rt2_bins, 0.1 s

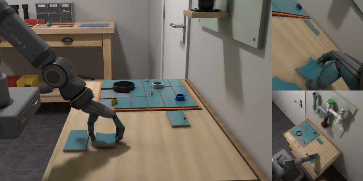R 438 -187 30, 1 0 -100, 100 -4 1, 51, tips 13 8 104, 18 71 105, 4 72 105. Base. Camera 482 -928 406, 5 95 -31, 100 -6 0

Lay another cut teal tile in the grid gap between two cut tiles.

0 130 137 141 128 127 128 141 128 128 128 128 128 128 128 128 128 128 128 128
